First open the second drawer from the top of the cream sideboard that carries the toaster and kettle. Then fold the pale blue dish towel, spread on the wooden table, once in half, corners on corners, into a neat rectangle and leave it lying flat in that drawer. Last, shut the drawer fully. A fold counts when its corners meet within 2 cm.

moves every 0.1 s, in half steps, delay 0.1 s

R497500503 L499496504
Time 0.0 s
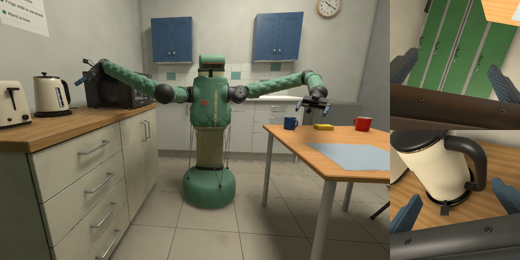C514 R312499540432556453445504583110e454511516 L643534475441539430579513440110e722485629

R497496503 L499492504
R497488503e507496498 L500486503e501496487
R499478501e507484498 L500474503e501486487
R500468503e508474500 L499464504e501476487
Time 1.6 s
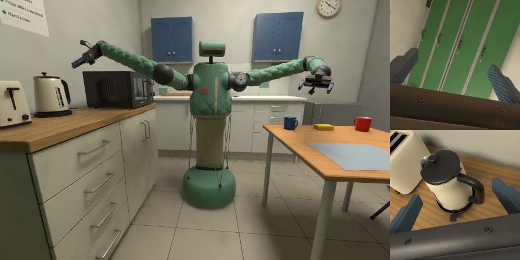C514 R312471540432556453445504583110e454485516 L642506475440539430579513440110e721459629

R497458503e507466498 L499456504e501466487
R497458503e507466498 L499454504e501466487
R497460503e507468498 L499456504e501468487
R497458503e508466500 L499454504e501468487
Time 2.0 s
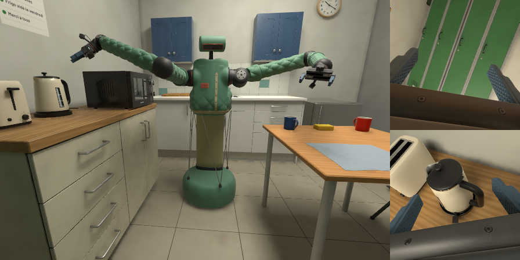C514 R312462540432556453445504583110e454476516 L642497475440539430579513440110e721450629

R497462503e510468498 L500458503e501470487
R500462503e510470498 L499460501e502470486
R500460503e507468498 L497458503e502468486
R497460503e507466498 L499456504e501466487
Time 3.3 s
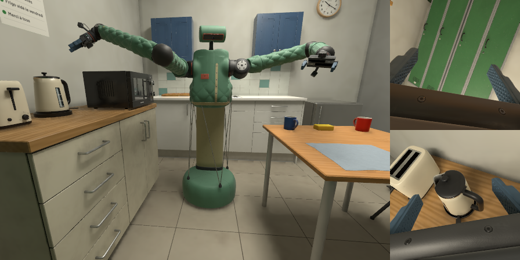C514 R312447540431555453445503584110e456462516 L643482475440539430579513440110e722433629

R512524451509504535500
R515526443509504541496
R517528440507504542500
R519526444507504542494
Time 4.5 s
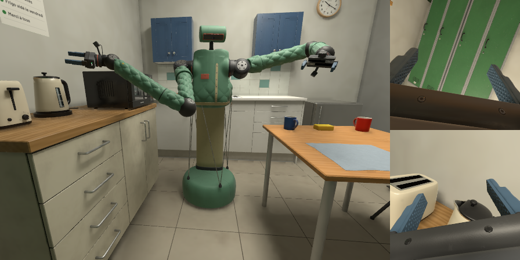C514 R332465501409490459469450581095e487536535 L643482475441539430579513440110e721433629

R591536440498482528500
R597538445498478523496e499620605
R601540452498474517500e478622616
R609546456498470514496e466618626
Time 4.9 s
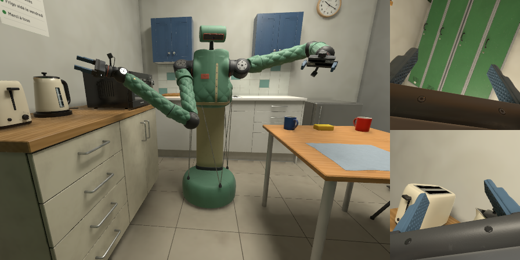C514 R356474487421471447469444577088e489567561 L642482475440539430579513440110e721433629

R609550464498470511500e460604626
R611558471499468507496e452592629
R607566476503468503500e439582631
R602574480506470503496e421572636
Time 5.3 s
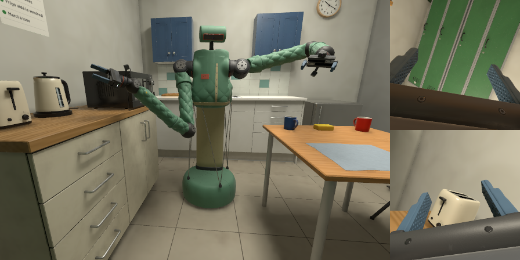C514 R376484480434466433458443571080e483583581 L642482475440539430579513440110e721433629

R590584482510474501500e409560628
R583596484514478499497e399546625
R573604486518482501500e390532616
R563612487524484503497e385516604
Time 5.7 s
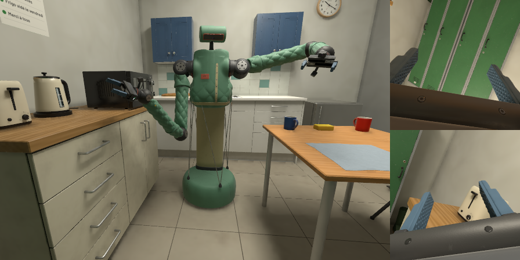C514 R397502476448471420446438557073e465597610 L642482475440539430579513440110e721433629

R549618488528490502500e413508580
R541622488533494503500e450504557
R532626489536496506500e473502541
R525628488538500505496
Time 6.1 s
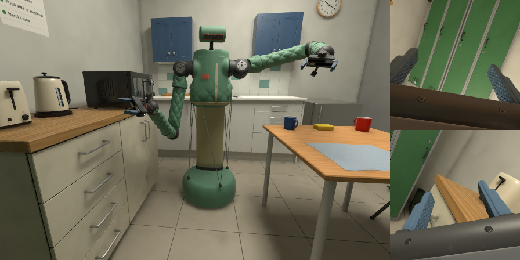C514 R410532473455490411444426537070e448600631 L642482475440539430579513440110e721433628

R514628488541504505500 L499496504
R505628488544506508500e483498504
R500628489546506507500e490496491
R498630487548508506496e494496480
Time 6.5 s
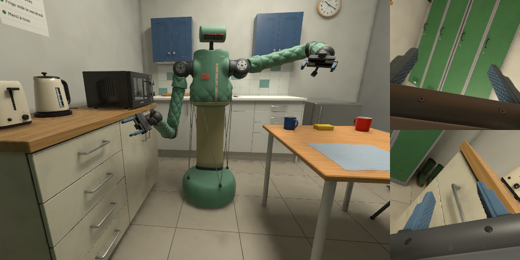C514 R413557470452512413449416517066e445600633 L642482475440539430579513440110e721433628

R492628488549510509500e497494470
R488626489550510511500e501494460
R487618491550510508500
R488602492544510508500
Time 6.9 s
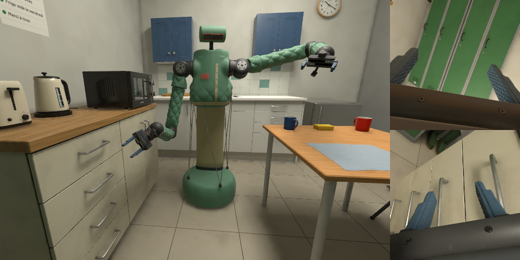C514 R411589467443541428456411484062e444598627 L643482475441539430579513440110e721433628

R488584495537510507500
R491562498527506503497
R497532500516504501497
R499508501506502500497
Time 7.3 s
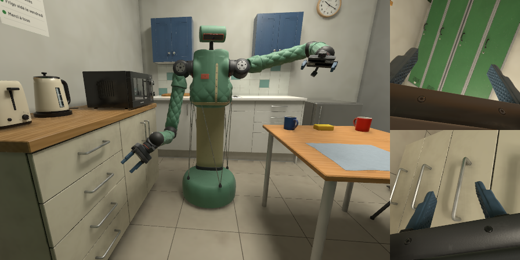C514 R409605465438553443459415466062e445597621 L642482475440539430579513440110e721433629

R499498501500500500497
hold
hold
hold
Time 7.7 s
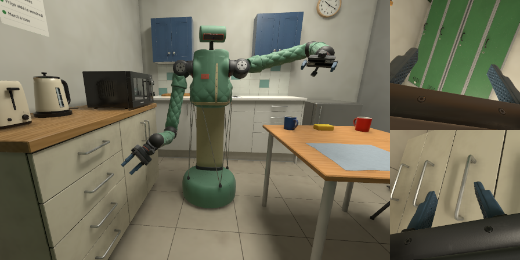C514 R409607465437554445459416464059e446597620 L643482475441539430579513440110e721433629

hold
hold
R499496501
R497496503
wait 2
R481504497
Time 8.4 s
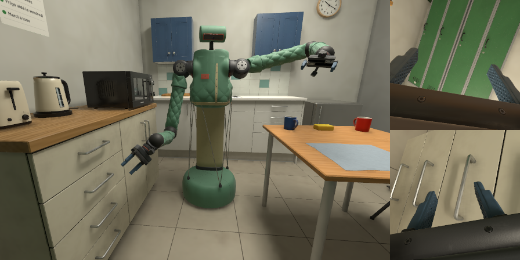C514 R409607465437554445459416464059e446597620 L642482475440539430579513440110e721433629

R462512495500500500495
R444518492
R436524490500500500492
R432526489
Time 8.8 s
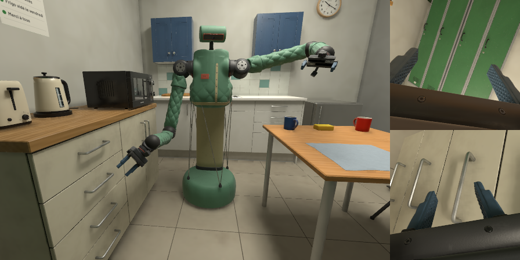C514 R402609464437554445459416464056e442596619 L642482475440539430579513440110e721433629

R434526489
R444524484
R454522482500500500496
R462520482
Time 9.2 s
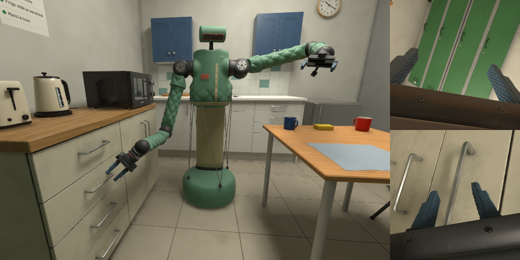C514 R387616460437554445459416464047e435593615 L642482475441539430579513440110e721433629

R471518481
R475516480e485486472
R478516483500498500460
R486510492500498500460
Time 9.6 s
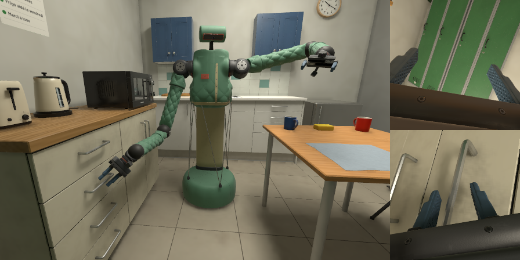C514 R381621455437554445459416464037e432591610 L642482475440539430579513440110e722433629

R494500497500500500472
hold
L497500503501498501500
R506498497 L496516507506492511500
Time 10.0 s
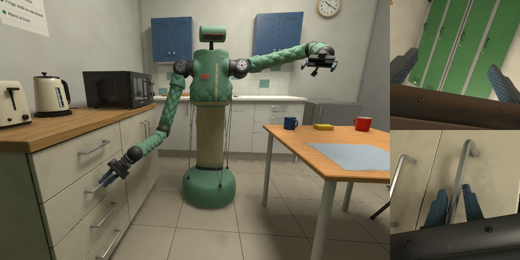C514 R381622455436554445459416465024e432591610 L643482475440539430579513440110e722433629

R521498495 L496534513512482519500
R539498493 L498550517518474530500
R555498493 L498556520521470536500
R568498492 L498562517523468537500
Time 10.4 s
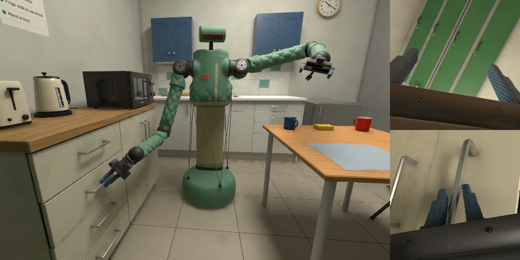C514 R383622454435553445459415466024e435592610 L642489477444537426583530452110e722433629

R570498491 L498560514523468537500
R572498490 L496560513523466537500
R569498490 L498554511523466534500
R572498490 L496554510523466534500
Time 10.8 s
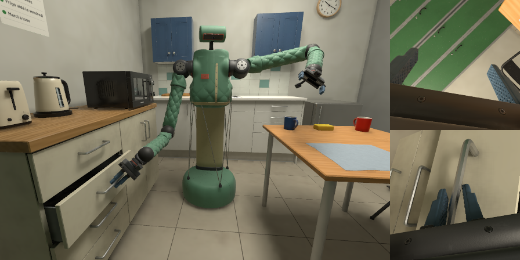C514 R397622453435553445459415466024e443593609 L642503479453535419578560481110e723438628

R572498490 L497552506523464537500
R572498490e529500486 L500548500521464536500
R572498490e528500485 L500546497521464536500
R572498490e530500485 L500544494520466535500
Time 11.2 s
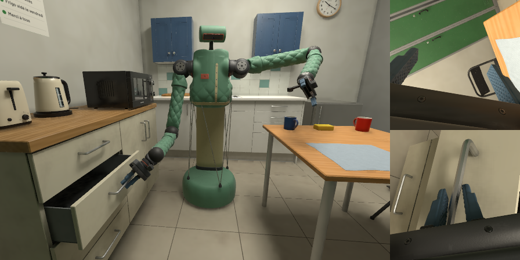C514 R412622452435553445459415466024e451595608 L641516480465538414559580512110e723443624

R572498490e533498484 L501540490520464535500
R572498490e535498483 L504536484521464536500
R572498490e535498483 L505534483521464536500
R573498488e535496483 L506534479521464536500
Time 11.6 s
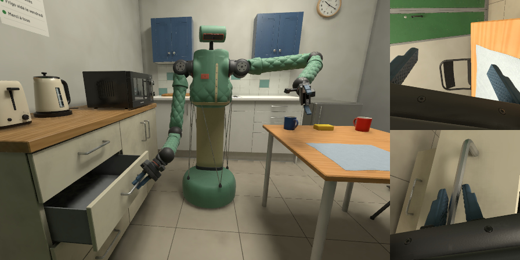C514 R428622450435553445459415466024e460595606 L642526476479545413524588540110e724459618

R572498490 L507530474520464535500
R572498490 L511528470520464535500
R572498490 L517526467520464535500
R572498490 L521528465523464537500
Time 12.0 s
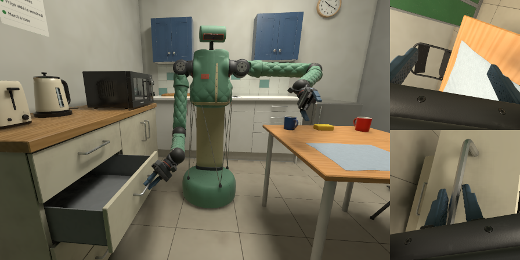C514 R443622449435553445459415467024e469595604 L645534469489554417487582555110e723482615

R572498490 L523528464523466534500e482586470
R572498490 L528530463524468533500e479578467
R572498490 L532530465527470533500
R569498490e527490479 L538534467530472533500
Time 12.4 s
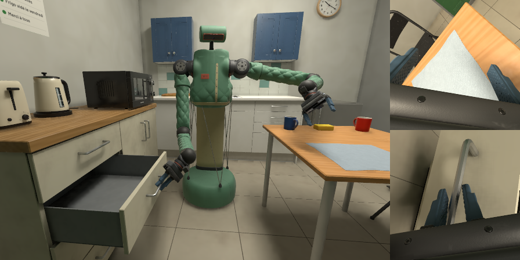C514 R455622447435553445459415467024e475594603 L650540462493565424456566561110e721494610

R568498492 L541538470531474531500
R559498492 L546542474535472530500
R553498492 L547544478538474527500
R545498492 L549548482538476524500
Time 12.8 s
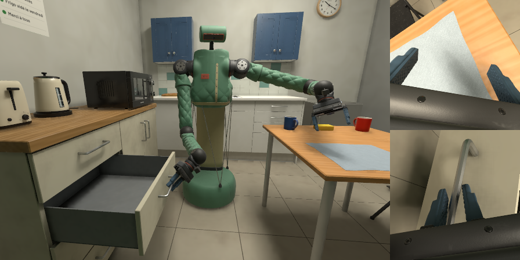C514 R469622446435553445459415467023e482593601 L659550455489580440430536561110e716505603

R539498493 L550550487539476522500
R535498494e503492481 L542542493533480517500
R529498495e491492481 L531528496525486512500
R517498496e491494483 L517514499516492506500
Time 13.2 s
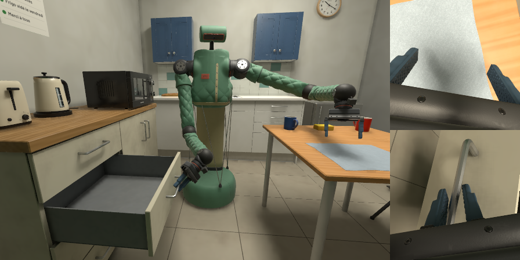C514 R477622445435553445459415467023e485592599 L670561451482591462416506554110e711513595

hold
R503498497504494498500
hold
hold
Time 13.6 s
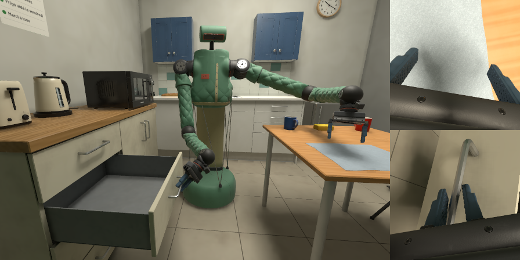C514 R479622445435553445459415467023e484592598 L672563451481593468414500551110e709514592

hold
L497494503
L497492503
hold
hold
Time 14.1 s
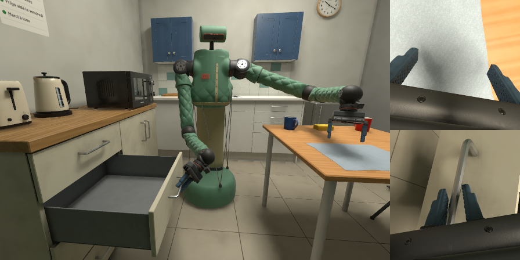C514 R479622445435553445459415467023e484592598 L672563451481593468414500551110e709514592

hold
R503498497504494498510 L499512501
R503498497504494498520 L499528501
L497540503
R503496500 L499542504
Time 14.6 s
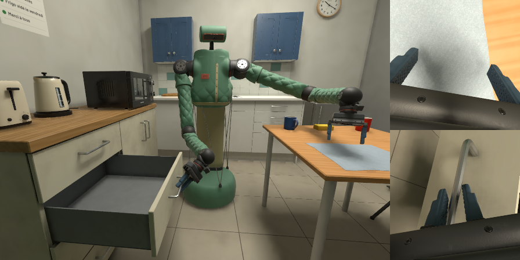C514 R479622445436553445459415467031e484592598 L672566451481593468414500551110e709516592

R509488511 L499536504
R519480520 L500526503
R530470530e499502507 L500522503
R535466532e483504504 L499520501
